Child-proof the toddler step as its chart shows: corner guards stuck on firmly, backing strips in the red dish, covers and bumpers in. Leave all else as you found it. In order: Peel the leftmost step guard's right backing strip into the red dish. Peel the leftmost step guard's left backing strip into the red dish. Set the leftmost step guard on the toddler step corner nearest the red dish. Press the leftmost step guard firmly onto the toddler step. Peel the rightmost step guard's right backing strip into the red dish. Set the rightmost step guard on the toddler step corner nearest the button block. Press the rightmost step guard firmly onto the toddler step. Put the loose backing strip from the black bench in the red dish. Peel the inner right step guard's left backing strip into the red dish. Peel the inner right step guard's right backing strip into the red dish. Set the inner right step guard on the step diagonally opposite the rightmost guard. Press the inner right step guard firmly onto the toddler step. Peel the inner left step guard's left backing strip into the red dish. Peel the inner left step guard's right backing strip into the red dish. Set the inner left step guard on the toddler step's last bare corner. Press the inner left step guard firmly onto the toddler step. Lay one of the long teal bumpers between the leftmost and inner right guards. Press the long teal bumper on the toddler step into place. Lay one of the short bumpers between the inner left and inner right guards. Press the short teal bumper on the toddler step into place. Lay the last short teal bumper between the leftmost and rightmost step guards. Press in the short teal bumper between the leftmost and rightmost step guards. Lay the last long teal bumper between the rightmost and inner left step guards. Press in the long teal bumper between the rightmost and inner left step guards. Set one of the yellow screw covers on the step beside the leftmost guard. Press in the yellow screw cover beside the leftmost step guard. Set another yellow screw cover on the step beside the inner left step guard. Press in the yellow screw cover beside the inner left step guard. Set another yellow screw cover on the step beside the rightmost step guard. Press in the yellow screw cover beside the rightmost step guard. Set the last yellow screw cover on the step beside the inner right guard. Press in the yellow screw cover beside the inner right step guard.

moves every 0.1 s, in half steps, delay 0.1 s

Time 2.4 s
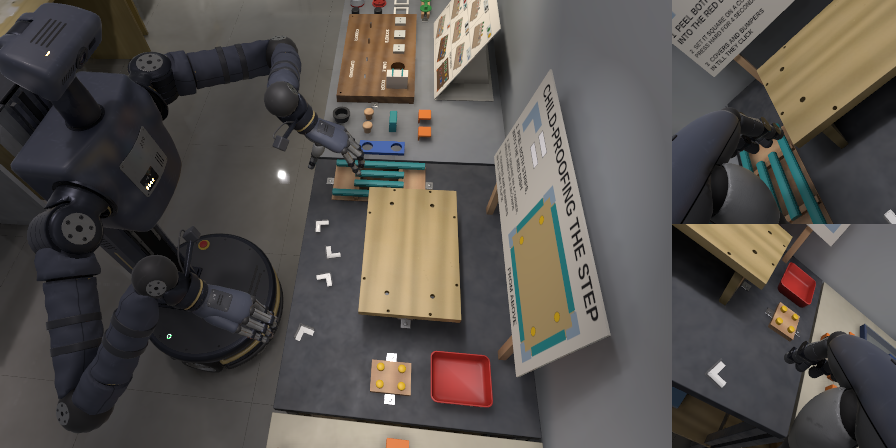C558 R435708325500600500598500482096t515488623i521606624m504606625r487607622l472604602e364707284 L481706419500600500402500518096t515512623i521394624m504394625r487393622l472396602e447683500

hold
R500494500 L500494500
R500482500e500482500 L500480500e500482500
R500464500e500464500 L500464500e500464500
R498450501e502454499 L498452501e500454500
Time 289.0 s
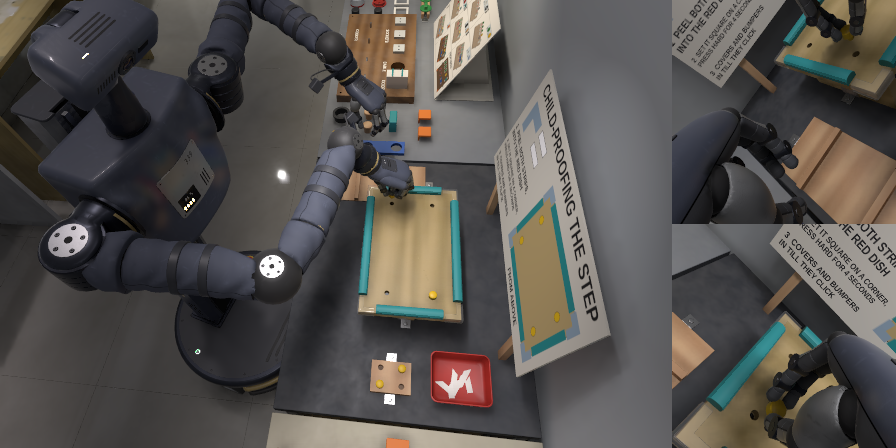C558 R516713403500600500600500506009t515534624i524557625m506559625r490542557l479542552e458665326 L503708453500600500415500553025t515473624i524433626m506433625r490460566l478461559e426651522

Rt501508498
hold
R499502498t500506498i499496499m500498499
R499520498501500502500t500505499i499497499r500499501l500500501
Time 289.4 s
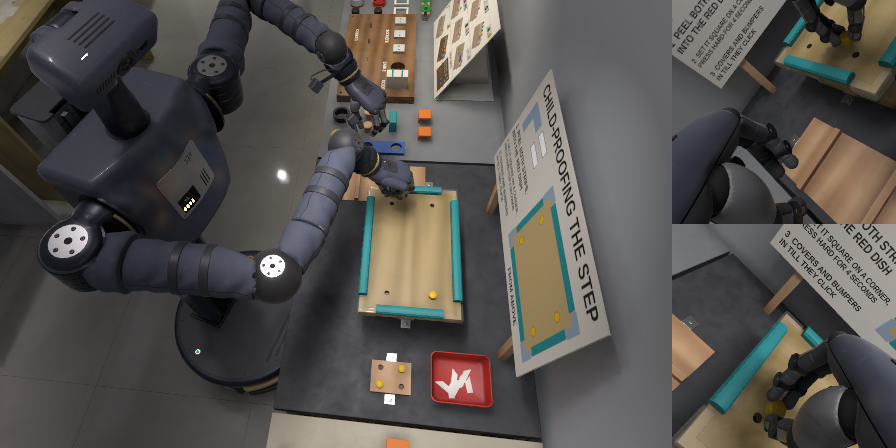C558 R516714403500600500600500506010t515534624i524557625m506559625r490543556l478542551e458666327 L503708452500600500415500553025t515473624i524433626m506433625r490460566l478461559e426651522

R499536498502498501500t500504499m501499499r500499502l500499502
R499538498
R499530498i500498499r500499502l501499502
Rr500499502
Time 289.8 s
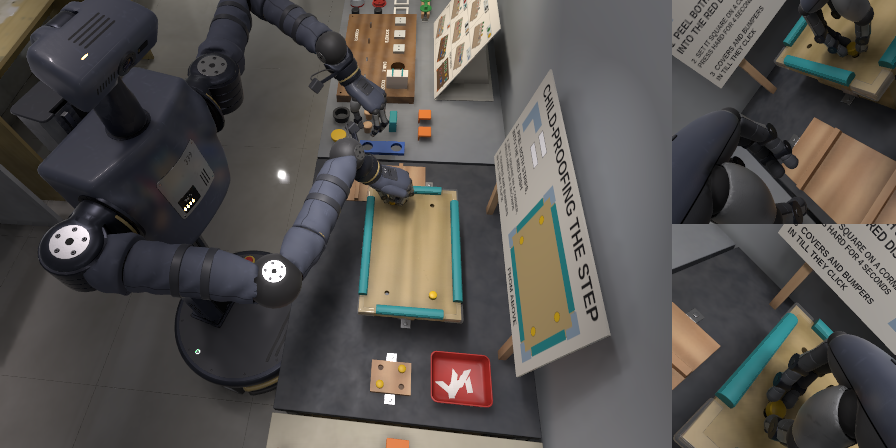C558 R516720403500600501600500506011t515533625i524557625m507560625r490542558l478541553e457669327 L503708452500600500415500553025t515473624i524433626m506433625r490460566l478461559e426651522

R500504500
hold
Rt501506498i499497499m499498499
Rt501505499m500498500
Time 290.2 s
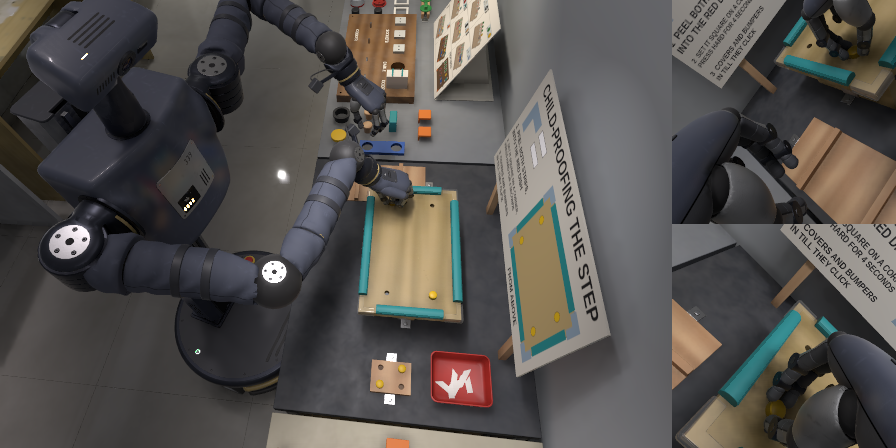C558 R516721403500600501600500506011t515533625i524557625m507560625r490541560l479540554e457670327 L503707452500600500415500553025t515473624i524433626m506433625r490460566l478461559e426651522

Rt500502500i500499500m500499500
R499498498t500499500i500501500m501501500
Rt500498500i500502500m500503500
R500496500t500497500i500504500m500504500
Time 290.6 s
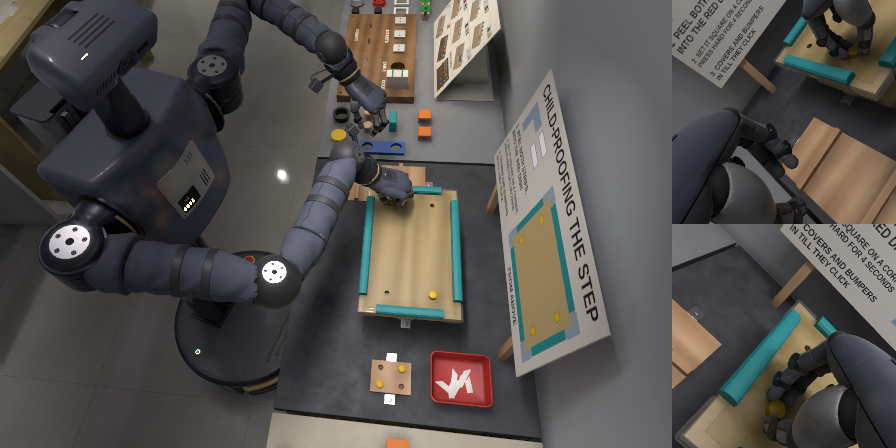C558 R516721403500600501600500506013t515532625i524558625m507560625r490541560l479540554e457670327 L503708452500600500415500553025t515473624i524433626m506433625r490460566l478461559e426651522

R500494500t500496500i500505500m500505500
R500492500t500496500i500506500r500500502l500500502
R502490499r500500503l500498503
R508488500m500501500r500500503
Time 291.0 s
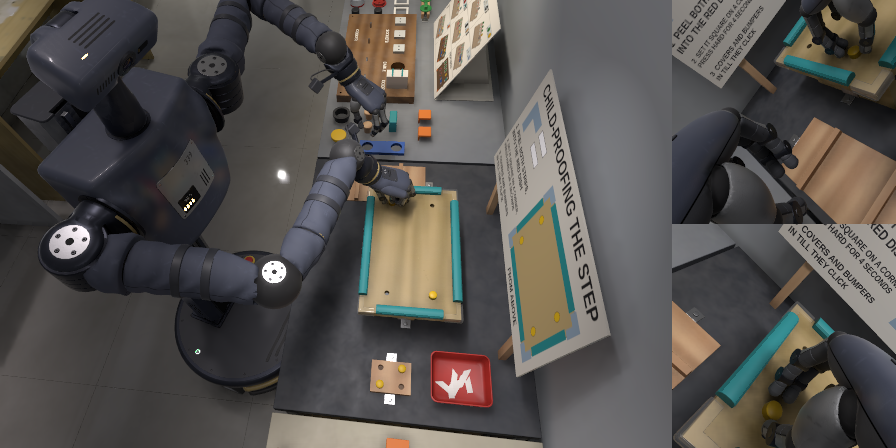C558 R516720403500600501600500506022t515528625i524564625m507565625r490541561l479540555e457670327 L503708452500600500415500553025t515473624i524433626m506433625r490460566l478461559e426651522

R523490499498502501500l500499503
R535496500i500501500r500500502
R527504498
R510512499r500500502l500500501
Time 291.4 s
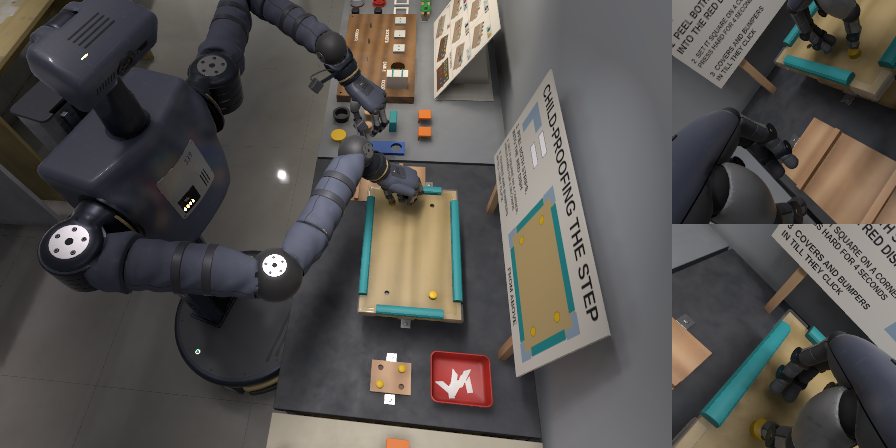C558 R521718403499600500600501505024t515527625i524566625m507566625r490541564l478539558e458669329 L503708452500600500415500553025t515473624i524433626m506433625r490460566l478461559e426651522

R501528496t500501499
R500546494r500499501e498514501
R502548493t501502500r500499501l501500501e498514499
Re498516501
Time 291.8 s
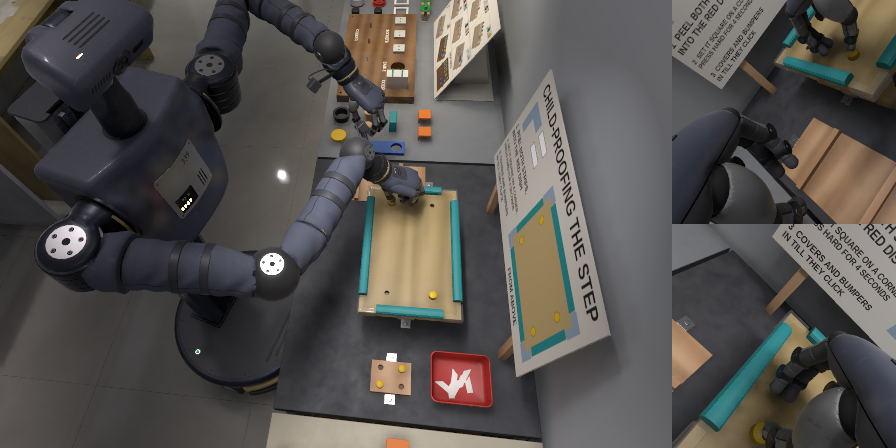C558 R521719403500600501600500506024t514527623i524566625m507566625r490541565l478539559e458669330 L502707452500600500415500553025t515473624i524433626m506433625r490460566l478461559e426651522

hold
Rt501500502
R505540494
R505520494
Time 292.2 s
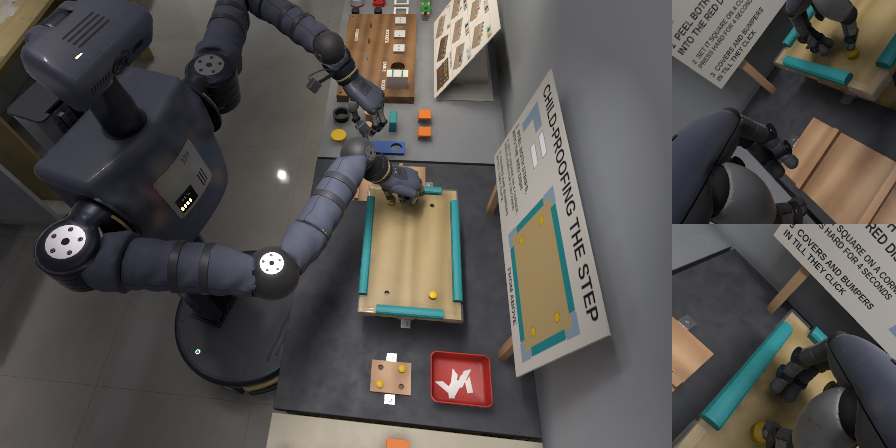C558 R521719403499600501600501506024t514527623i524566625m507566625r490540566l479539560e458668330 L502707452500600500415500553025t515473624i524433626m506433625r490460566l478461559e426651522

R504494493
R501460477502496499500
R494428452506490500500
R482424415511486503500e485464396
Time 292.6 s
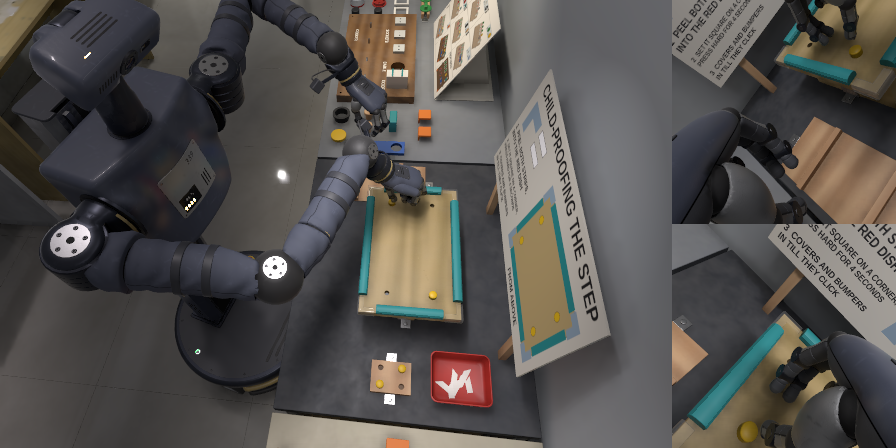C558 R522714400498600502600502508023t516528625i524566625m507566625r490540566l479539560e458667327 L504708453500600500415500553025t515473624i524433626m506433625r490460566l478461559e426651522

R477440390516484504500e468472370
R478460375518484503500e451496362
R480478372518486503500e439512370
R477494371515488500500e430518381
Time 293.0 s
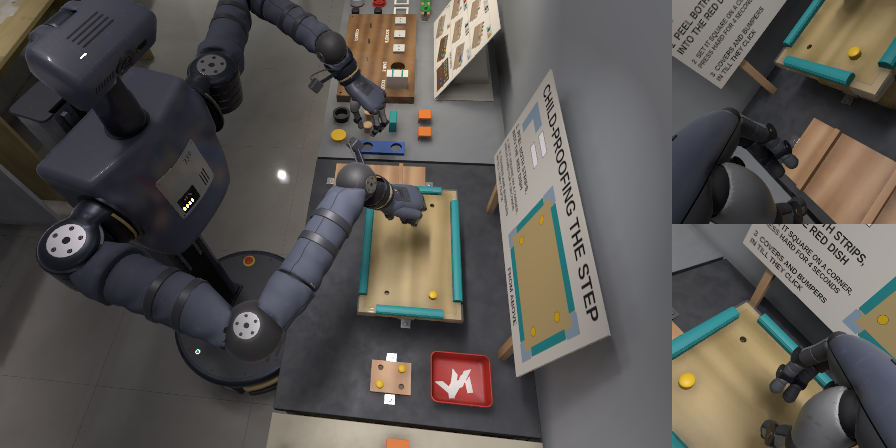C558 R516702374495599514598502520023t516528625i524566625m507566625r490540566l479539560e448663296 L503708452500600500415500553025t515473624i524433626m506433625r490460566l478461559e426651522

R475504372510492497500
R473518372507496496500
R474528376505498496500
R476540380501502496500
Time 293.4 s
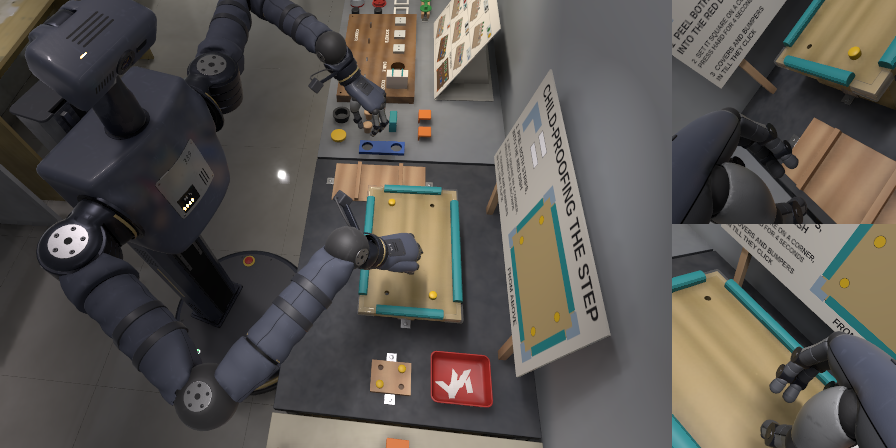C558 R512704350497598519597498524023t516528625i524566625m507566625r490540566l479539560e436667280 L503707452500600500415500553025t515473624i524433626m506433625r490460566l478461559e426651522

R479548383496504495500e422518442
R478558388493506496500e429510453
R477564392489508499500
R480572400487508500500
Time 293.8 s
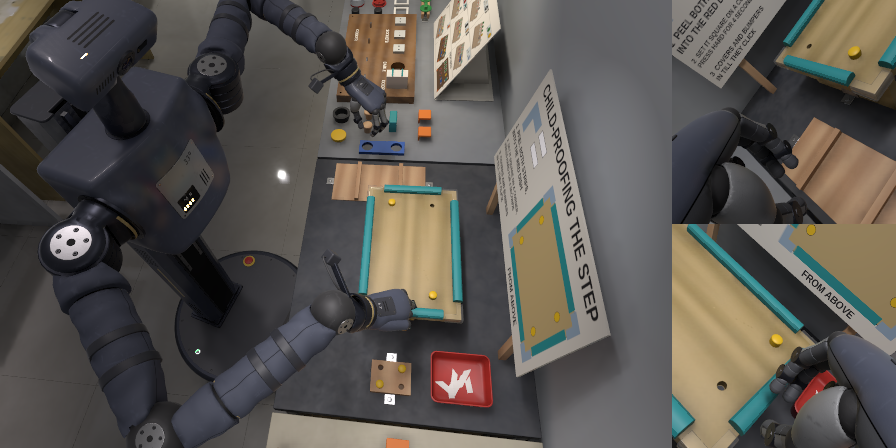C558 R506717323501599515598496520023t516528625i524566625m507566625r490540566l479539560e416672265 L503707452500600500415500553025t515473624i524433626m506433625r490460566l478461559e426651522

R483580405485508500500
R483588411484506503500
R485588423484506503500
R489576445486506502500
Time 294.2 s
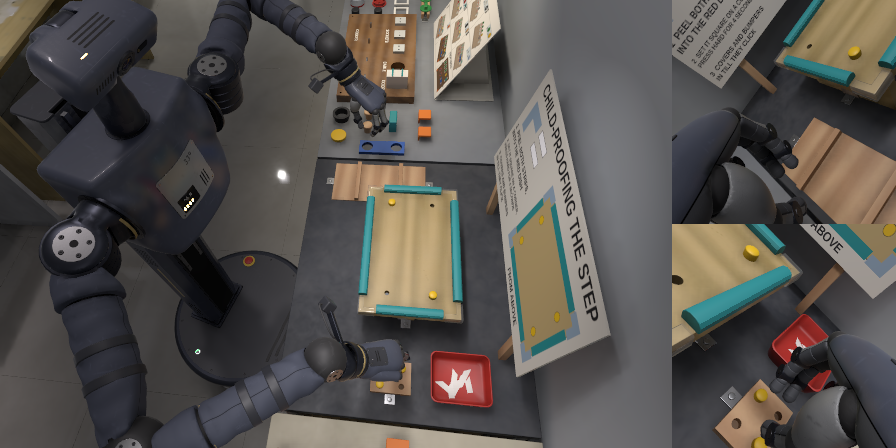C558 R503732305501600506599499516023t516528625i524566625m507566625r490540566l479539560e408675262 L503707452500600500415500553025t515473624i524433626m506433625r490460566l478461559e426651522

R494558466
R498532486496500501500
R499512496498500501500
hold
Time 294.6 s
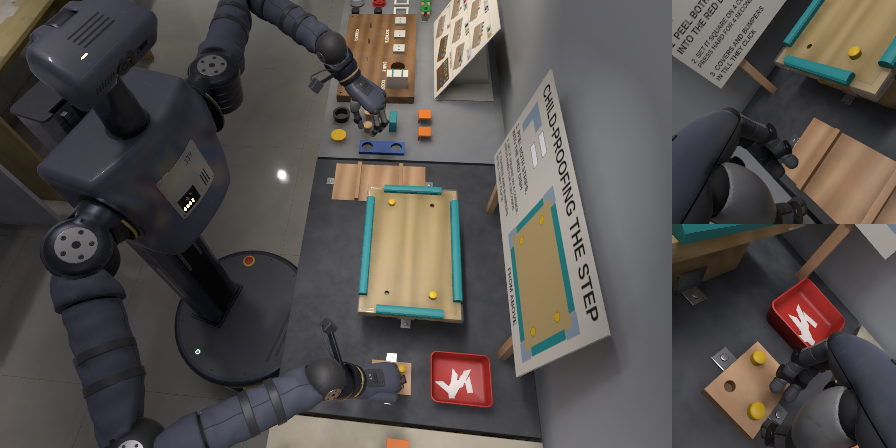C558 R502743299500600500599500514023t516528625i524566625m507566625r490540566l479539560e406679263 L503707452500600500415500553025t515473624i524433626m506433625r490460566l478461559e426651522

hold
hold
R501518504
R500538508e506512506
R500544508
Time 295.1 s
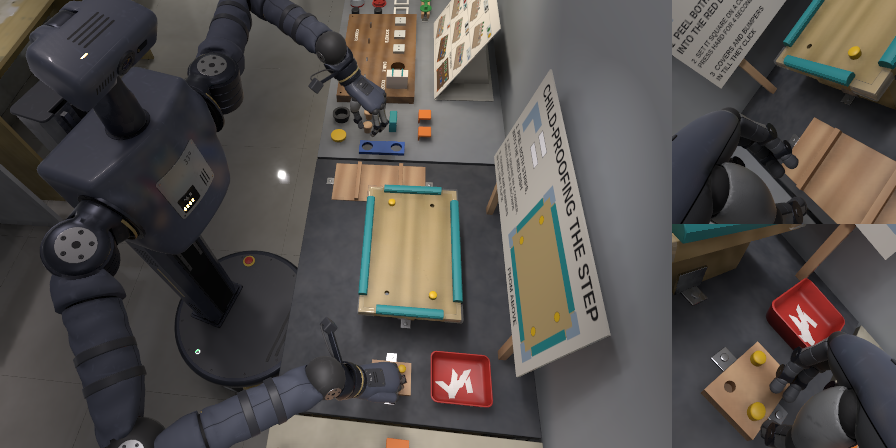C558 R502744299500600500599500514023t516528625i524566625m507566625r490540566l479539560e406680263 L503707452500600500415500553025t515473624i524433626m506433625r490460566l478461559e426651522

R501534504
R499518502
R498506501499502498500
R499504498t500500499
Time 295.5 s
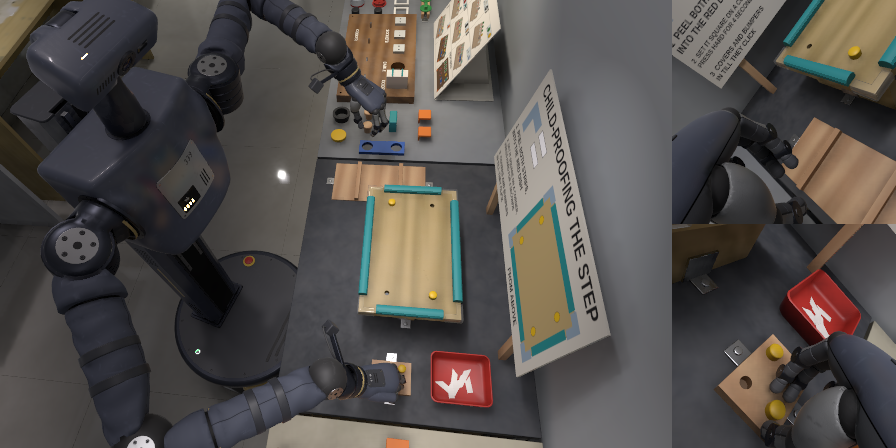C558 R502751300500600500599500514023t515528625i524566625m507566625r490540566l479539560e407683264 L503707452500600500415500553025t515473624i524433626m506433625r490460566l478461559e426651522

R499504498t500505499i500497500m499496500
Ri500496500
Rt500505500i500496500m500495500
Rt500505500i500496500m500496500
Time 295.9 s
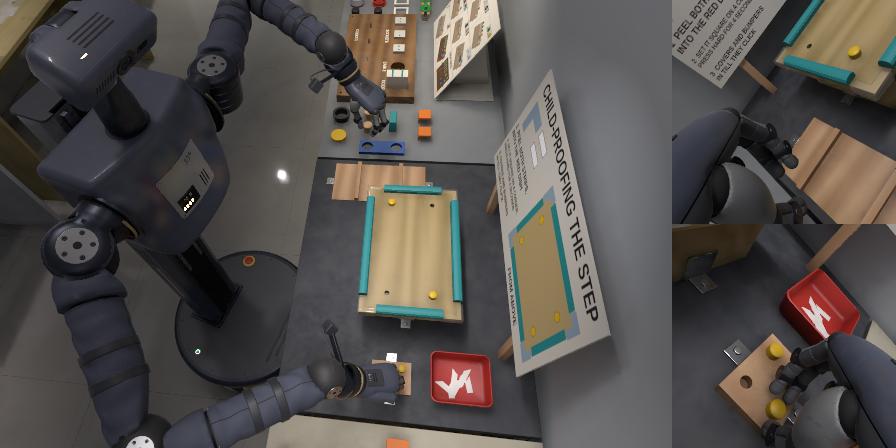C558 R502751300500600500599500513021t515528624i524564625m506563625r490540566l479539560e407683264 L503707452500600500415500553025t515473624i524433626m506433625r490460566l478461559e426651522

Rt500506500i500496500
Rt500506499i499499500
Rt501515496i499495499m500495498r500500498l500501498
Rt502523492i498492497m500491496r500500497l500500497
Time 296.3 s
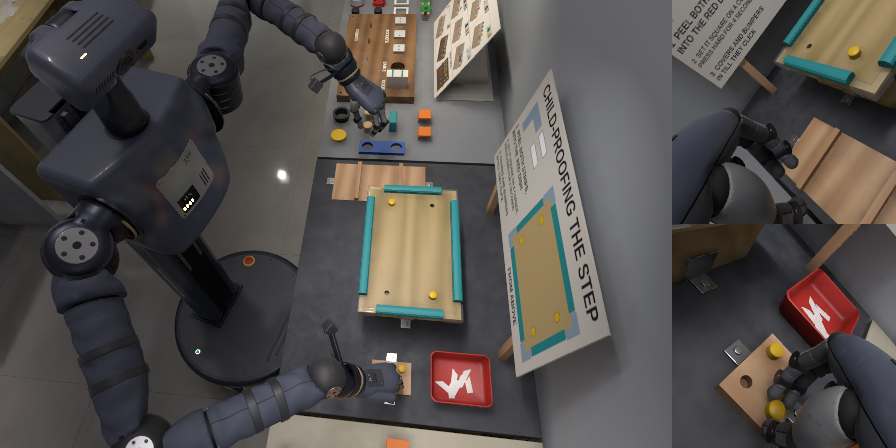C558 R502751300500600500599500513015t515529625i524560625m506559625r490540566l479539560e407683264 L503707452500600500415500553025t515473624i524433626m506433625r490460566l478461559e426651522

Rt502522492i499491497m499491496l501500497
Rt501518494m499490496r500500497l501500497
Rr500500497
Ri498491497l500500498
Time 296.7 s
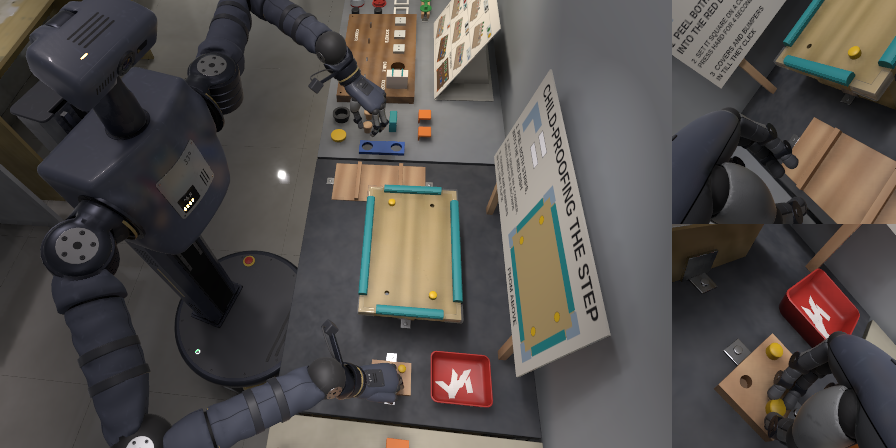C558 R502751300500600500599500514009t515535624i524559625m506558625r491540563l479539556e407683264 L503707452500600500415500553025t515473624i524433626m506433625r490460566l478461559e426651522

Rt501516494i498492497m500491496r499500497l500500498
R500502500t501514496i499493498m500492497l500500498
R500488500t501512496i499494498m500493497r500501497l500501498
R500468500498498501500t500512496l500501498
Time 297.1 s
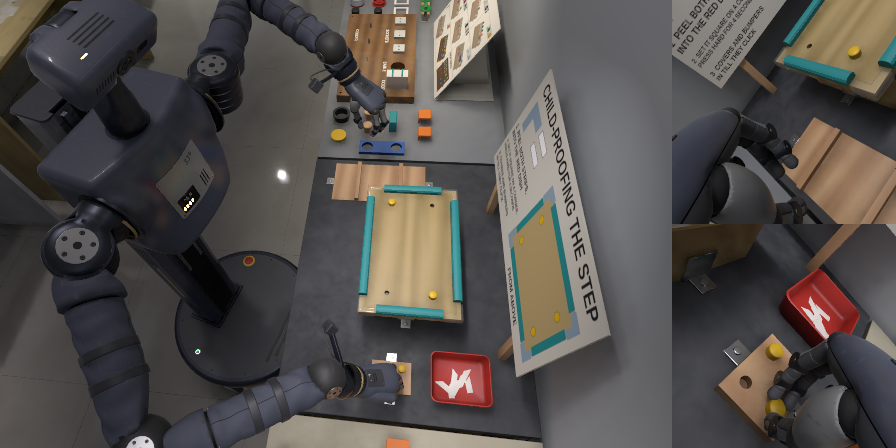C558 R502751300500600500599500514009t515534624i524559625m506558625r490540559l479539553e407683264 L503707452500600500415500553025t515473624i524433626m506433625r490460566l478461559e426651522

R502440508498494499500t500510496i499495498m500495497r500501498
R506422519494486495500t500509497i499496498r499501498l500501499
R514410540489476493500i499496499m500495498l500501499
R523402556484468488500t501513496i499495498m500494497r500502499e532456503
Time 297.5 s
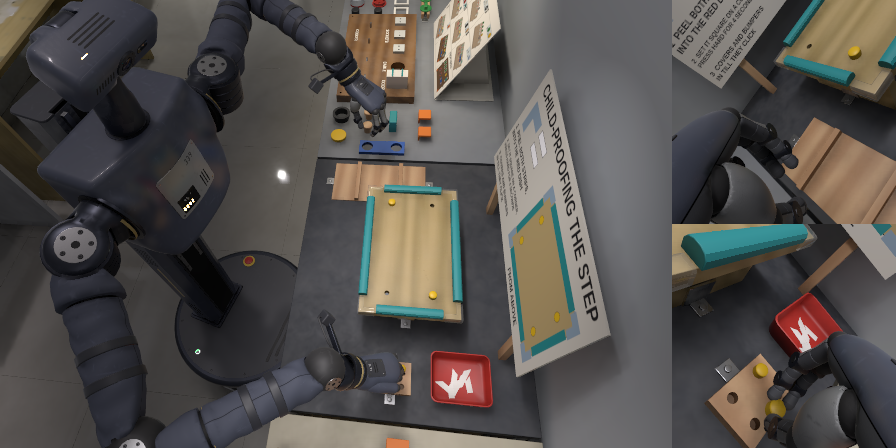C558 R503738303503600497598498521010t515534624i524558625m506558625r490541557l478541552e407678263 L503707452500600500415500553025t515473624i524433626m506433625r490460566l478461559e426651522

R530404570485468486500t501517494i498492497m500491496l500501500
R530412579488474487500t501518494l500501500
R527422588495484491500
R523430595501492496500
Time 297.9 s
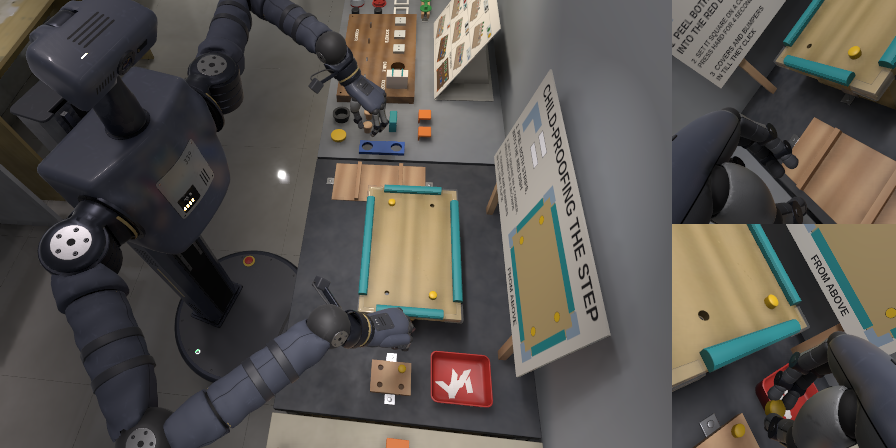C558 R510718318513598489591492541009t515534624i523558624m507558625r490543556l478542551e415671265 L503708452500600500415500553025t515473624i524433626m506433625r490460566l478461559e426651522

R506456603511500509500
R491482601517504520500e556488539
R486508576515506521500
R487524546511504515500t501516495
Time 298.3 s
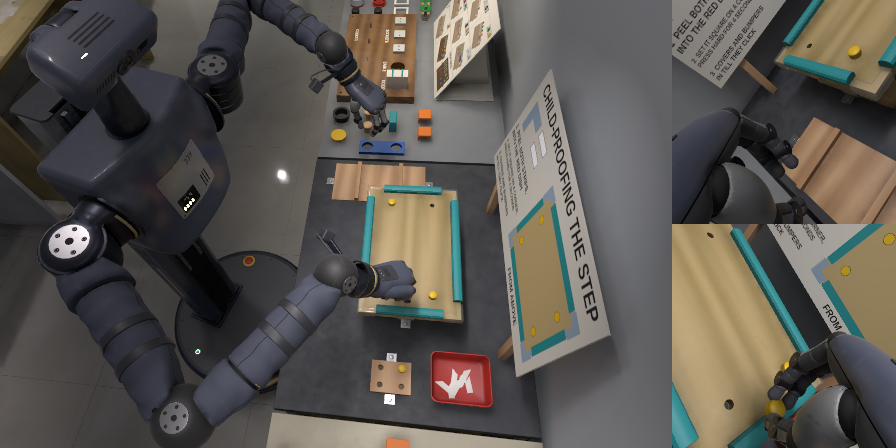C558 R510711340504600497592497540009t515534624i523558625m507558625r490543556l478542551e430667274 L503708453500600500415500553025t515473624i524433626m506433625r490460566l478461559e426651522

R491522519
hold
hold
Rt501515495i499493498
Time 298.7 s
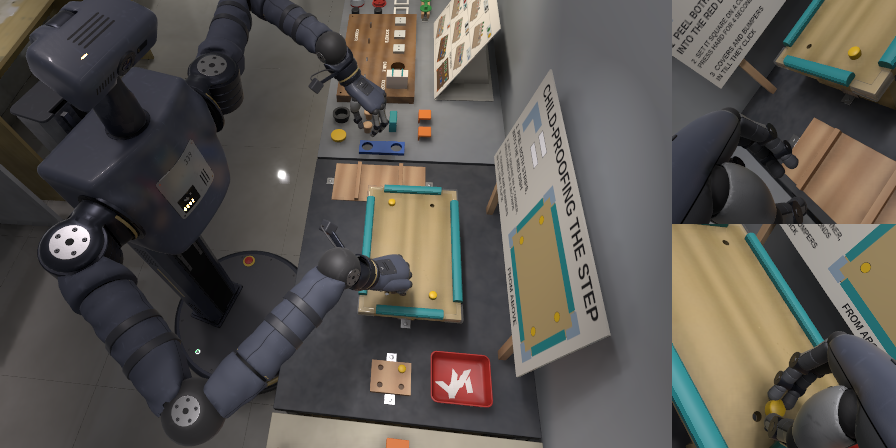C558 R508714343501600500592499539009t515534624i523558624m507558625r490543556l478542551e430669275 L503707452500600500415500553025t515473624i524433626m506433625r490460566l478461559e426651522

R500502500t501514495m499492496
R500520500i499494498
R501536498t501513496
R500538500
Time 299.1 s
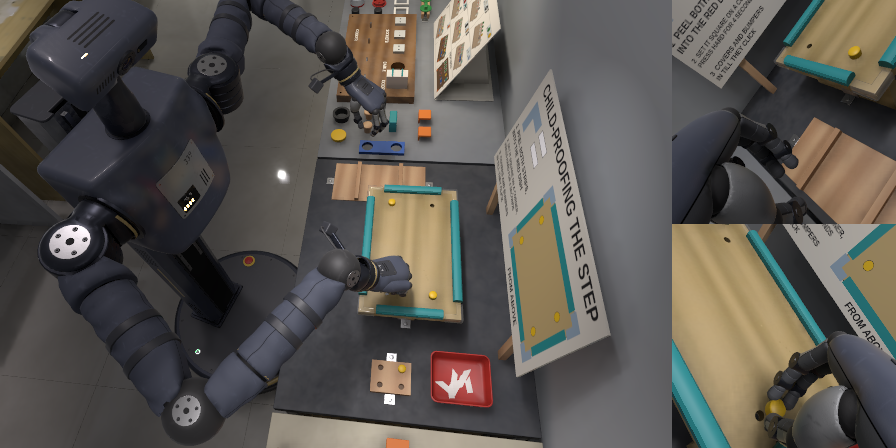C558 R508716343501600500592500539009t515534624i523558625m506558625r490543556l478542551e430670275 L503707452500600500415500553025t515473624i524433626m506433625r490460566l478461559e426651522

R500528500500498500500
R500514500
Rt501514496
hold
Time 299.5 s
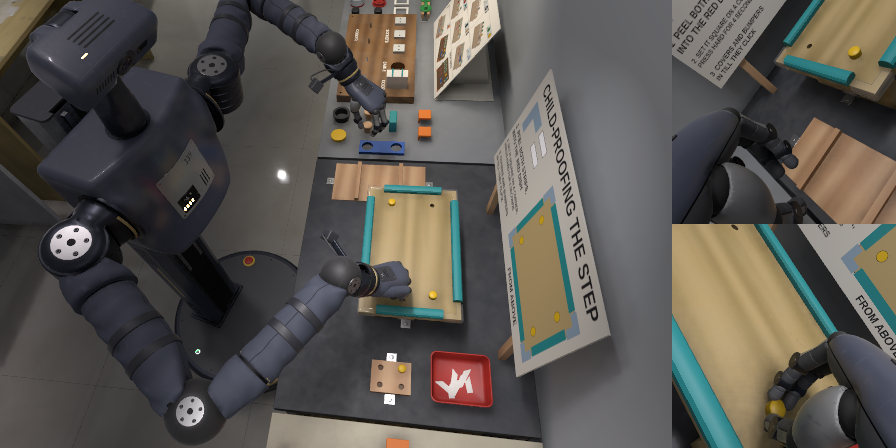C558 R509721343501600500592500540009t515534624i523558625m506558624r490543556l478542551e430673276 L503707452500600500415500553025t515473624i524433626m506433625r490460566l478461559e426651522

hold
R500498500t500507498i499497499m500496498
Rt500500499i500499500m500499500
R500496500t500498500i500502500m500502500
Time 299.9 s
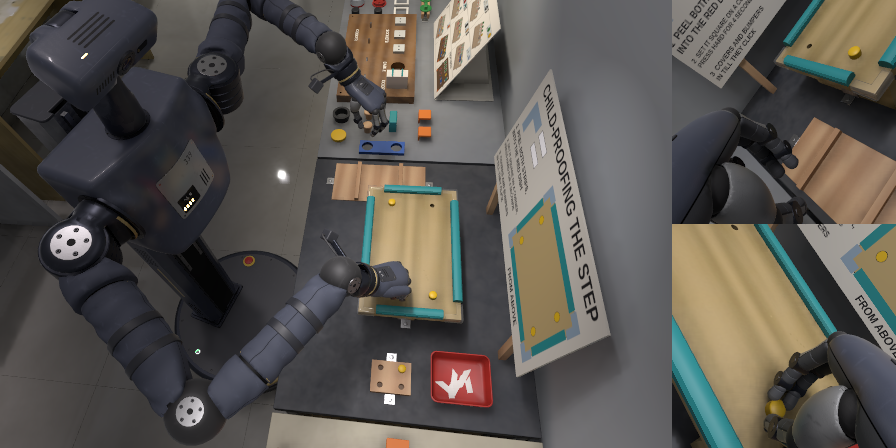C558 R509721343501600500592499540010t515533624i523558625m506558625r490543556l478542551e430673275 L503707452500600500415500553025t515473624i524433626m506433625r490460566l478461559e426651522

R500496500t500498500i500503500m500503500
R500494500t500497500i500504500m500504500
R500494500t500496500i500505500m500506500r500499502l500499501
R502490501r500498504l501498505
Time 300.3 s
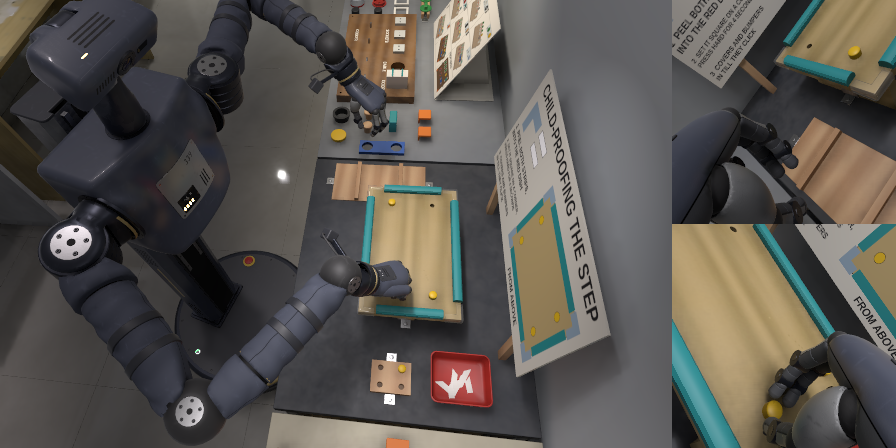C558 R509720343501600500592499540018t515529624i523563625m506562625r490543556l478542551e430673275 L503707452500600500415500553025t515473624i524433626m506433625r490460566l478461559e426651522

R507486502i500503500r500499503l500499503
R521490508501502502500r500499506l501499505
R533496513l500499504
R526506509r500499505
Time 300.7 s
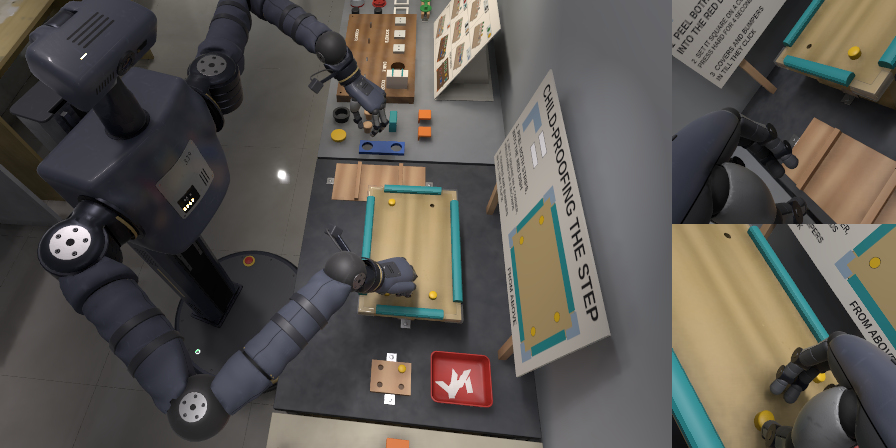C558 R512718344500600500592500539023t515527624i523565625m506566625r490541562l478540556e432672277 L503707452500600500415500553025t515473624i524433626m506433625r490460566l478461559e426651522

R511512503l500499502
R501526498r500500502
R499540496l501500501
R499542496i500501500
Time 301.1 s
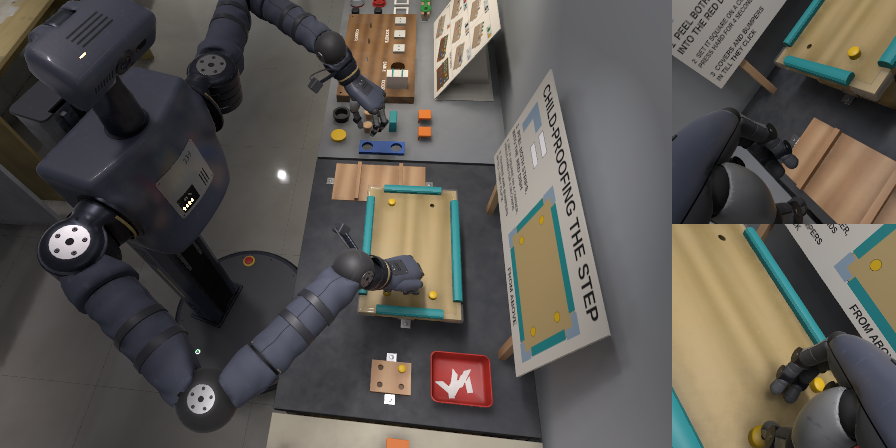C558 R514719345500600500592499539023t515527624i523566625m506566625r490540565l478539559e434672279 L502707452500600500415500553025t515473624i524433626m506433625r490460566l478461559e426651522

Rm500501501
hold
R501540496
R501536496t501500502 L506496498i500501500m500501500
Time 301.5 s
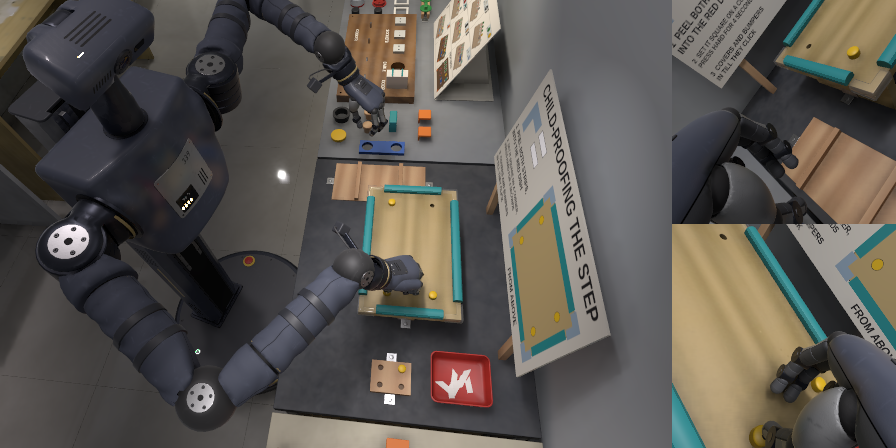C558 R514719345500600500592500539025t515527623i523566625m506567626r490541566l479539559e434673280 L502707453500600500415500553025t515473624i524433626m506433625r490460566l478461559e426651522

R501514496 L506474498
R497486490e492486488 L505446496500498500500
R479458467495500497500 L502414480500496500500
R458434438491498497500 L498394459500494500500
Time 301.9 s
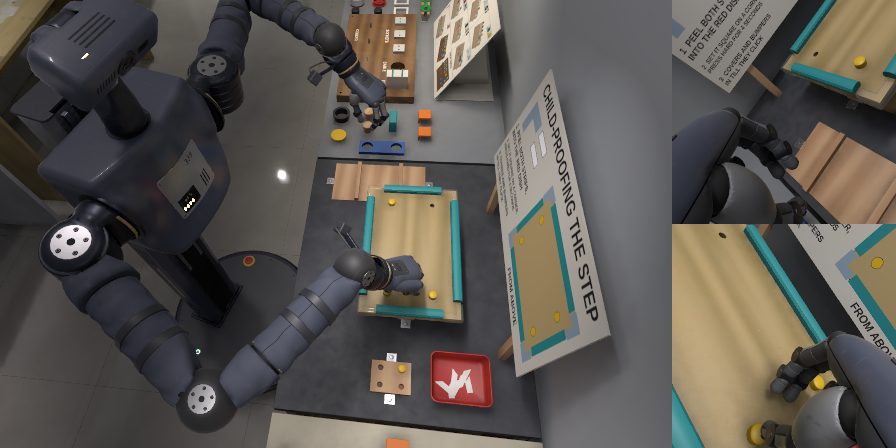C558 R514717344499600499592501539024t515527625i523566625m506567626r490541566l479539559e434672279 L503700452500600500415500552025t515473624i524434626m506434625r490460566l478461559e426651522

R437440411487498500500t500500499 L495402424500492500500
R428458395486498502500 L499426396501490502500
R426474389489500504500e405470435 L508460376501488502500
R425480387493504504500 L509488367500488500500
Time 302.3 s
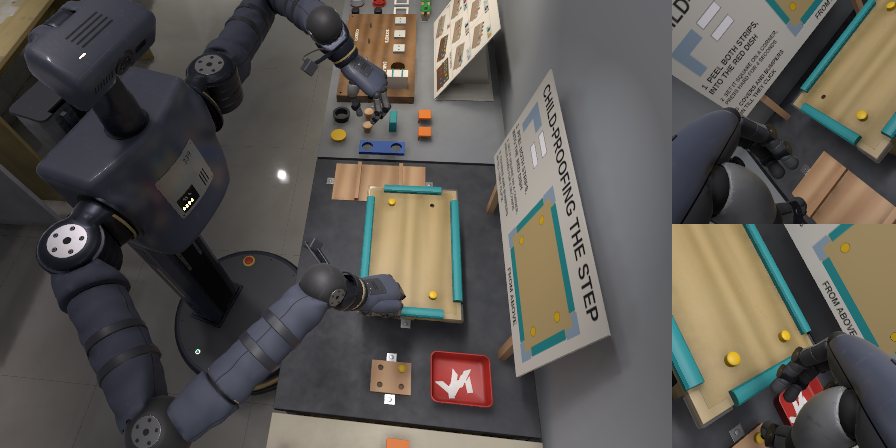C558 R500706324500599490592505540024t515527625i523566625m506567626r490541566l479539559e422664267 L503681435500600500412500547025t515473624i524434626m506434625r490460566l478461559e444653519

R422480388499506504500 L506506364500488500500e661504398
R417482387503506503500 L503516365500488500500e646502382
R417486387508508500500 L503522365500490500500e628502371
R420492391514510498500 L504530365499490498500e608508362
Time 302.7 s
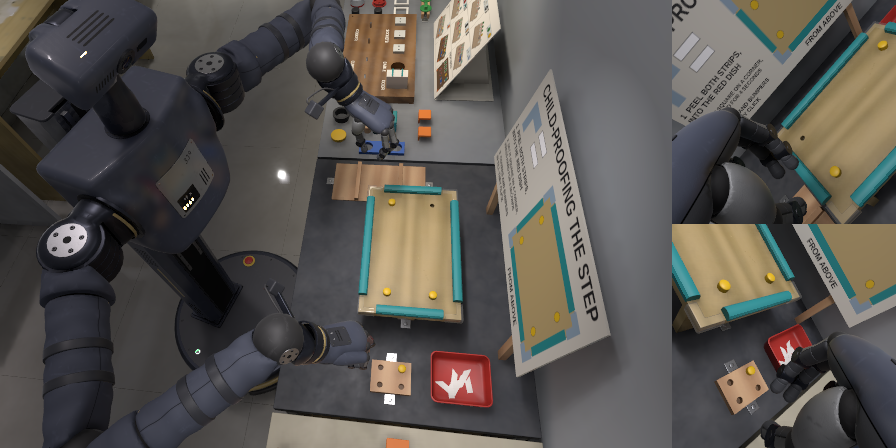C558 R481702298498600491593505535025t515527624i523566625m506567626r490541566l479539559e390660255 L504683403499600500407499538025t515473624i524434626m506434625r490460566l478461559e484654491

R435498411516508497500 L507534366499490498500
R454506439513506496500 L506538369500490500500
R478506469 L504540371498490501500
L505544373498490501500
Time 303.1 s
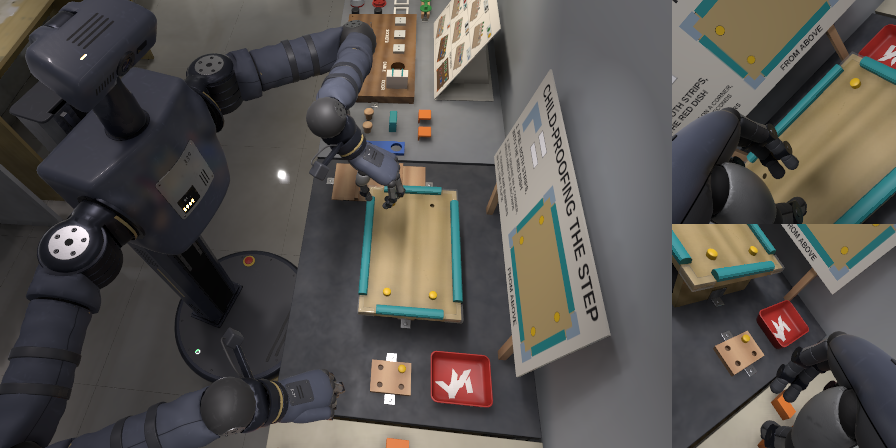C558 R471702284501600500595499531025t515527624i523566625m506567626r490541566l479539559e374660253 L506690378499600501405499532025t515473624i524434626m506434625r490460566l478461559e498656468

L507546374499490498500e520518368
L507550374499492498500e508514368
L507554374499492498500
L509558378498490501500
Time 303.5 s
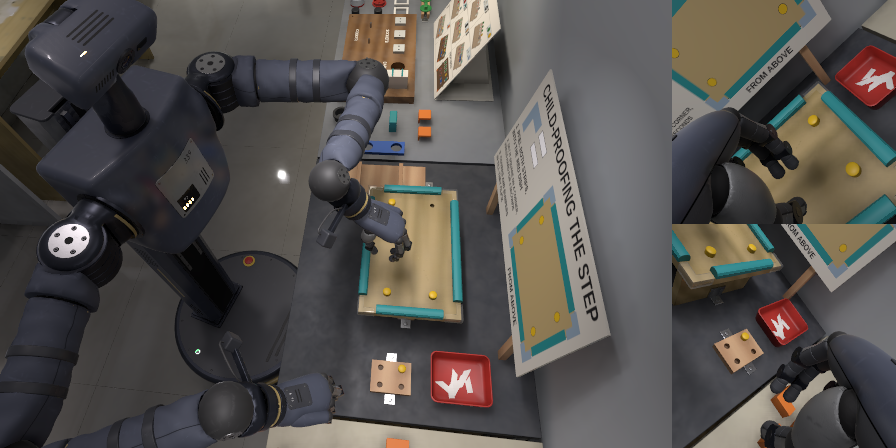C558 R471703284500600500595500531025t515527624i523566625m506567626r490541566l479539559e372659253 L507700351500600501403500525025t515473624i524434626m506434625r490460566l478461559e502659439

L512562381498490501500
R500500500 L513572387498492501500
L516584397499492498500e461534399
L519592406498492499500e455538407
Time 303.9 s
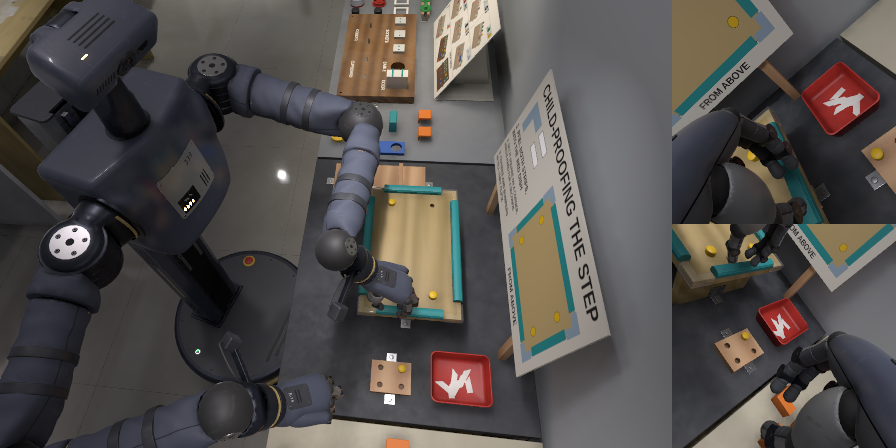C558 R471702284500600500595500531025t515527624i523566625m506567626r490541566l479539559e372660253 L510714327499600501402499518025t515473624i524434626m506434625r490460566l478461559e498666414

L522604422498494499500e453542420
L524610440498494499500
L520596464
L514572485
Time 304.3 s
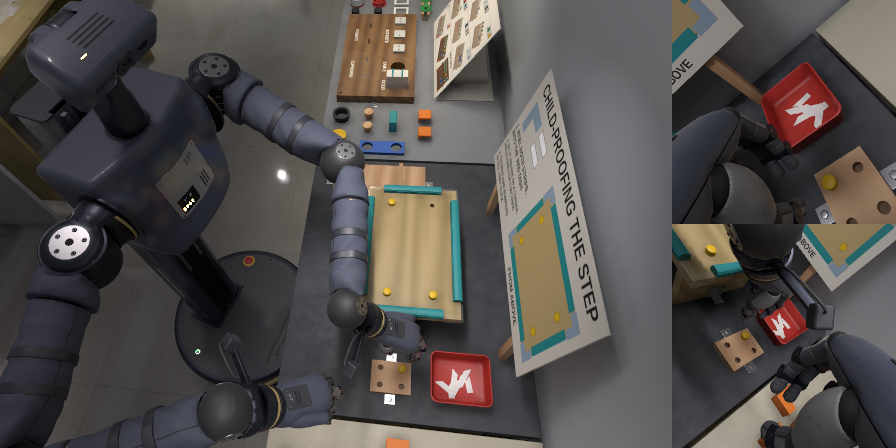C558 R471702284500600500595500531025t515527624i523566625m506567626r490541566l479539559e372659253 L514736311500600500401500512025t515473624i524434626m506434625r490460566l478461559e487675396

L510540497
hold
L500502500500500500500
hold
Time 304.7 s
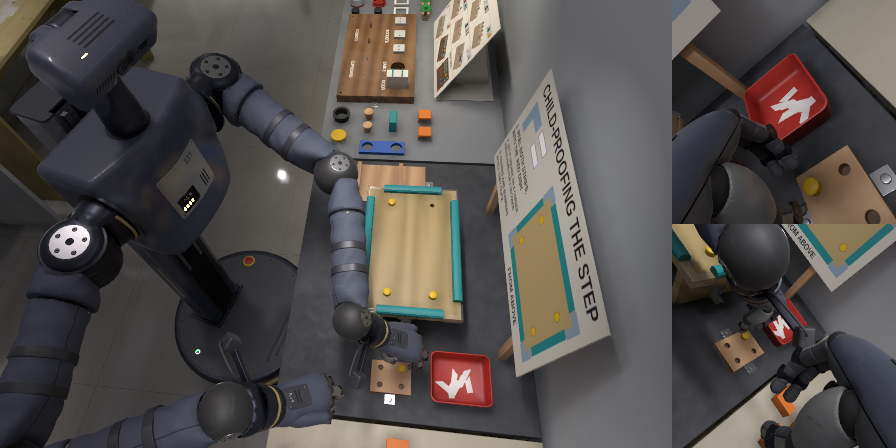C558 R471702284500600500595500531025t515527624i523566625m506567626r490541566l479539559e372659253 L515743310500600500401500513025t515473624i524434626m506434625r490460566l478461559e484680393

hold
L501520498
L502540493
L500544494
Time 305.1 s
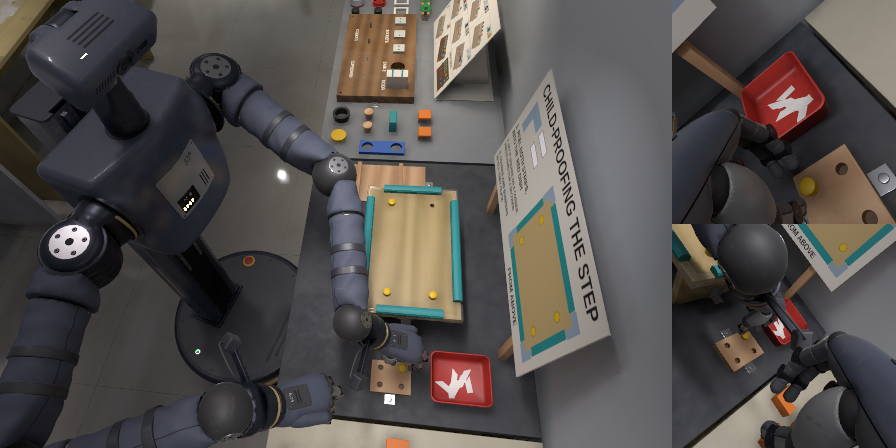C558 R471702284500600500595500531025t515527624i523566625m506567626r490541566l479539559e372659253 L515746309500600500401500512025t515473624i524434626m506434625r490460566l478461559e483680392

L499534496
L500520500
hold
Lt500496500i500505500m500505500
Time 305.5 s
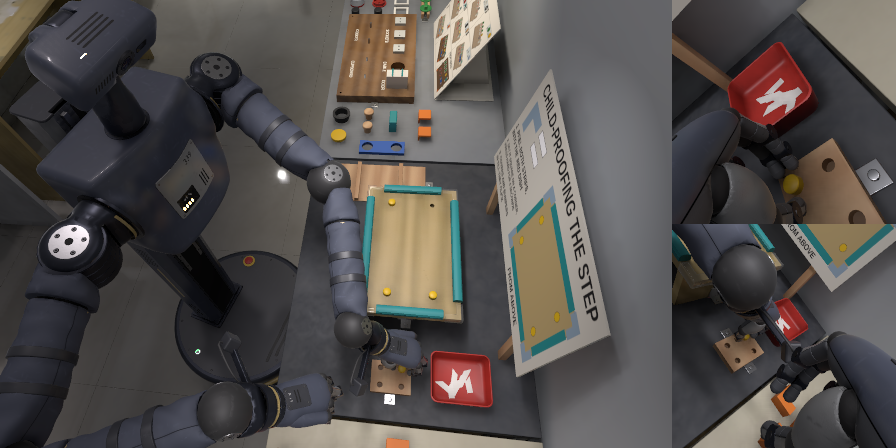C558 R471702284500600500595500531025t515527624i523566625m506567626r490541566l479539559e372659253 L515751308500600500401500512024t515473624i524434626m506434625r490460566l478461559e480684390

hold
Lt500495500i500506500m500505500
Lt500495500i500505500m500504500
L496510501501500502500t500496500i500505499
